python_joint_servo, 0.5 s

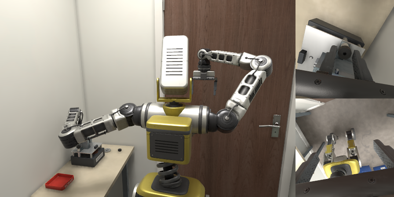R joints 148 32 -106 101 -40 98 -115, 322 -114 465, 0 0 -100, 0 -100 0, 110. L joints 121 126 -109 98 -107 99 167, 162 618 141, 0 0 -100, -24 97 0, 32. Torso joints 445. Base. Camera -868 -159 707, 93 29 -23, 29 -96 -2
right.servo_j([2.586, 0.566, -1.856, 1.770, -0.694, 1.712, -1.999])
right.gripper.move(0.110)
left.servo_j([2.110, 2.206, -1.901, 1.711, -1.865, 1.723, 2.919])
left.gripper.move(0.032)
torso.move(0.445)
base.move(0.000, 0.000, 0.000)

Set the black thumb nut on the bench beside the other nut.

right.servo_j([2.587, 0.565, -1.855, 1.766, -0.693, 1.715, -2.000])
left.servo_j([2.034, 2.192, -1.881, 1.711, -1.823, 1.678, 2.214])
torso.move(0.444)
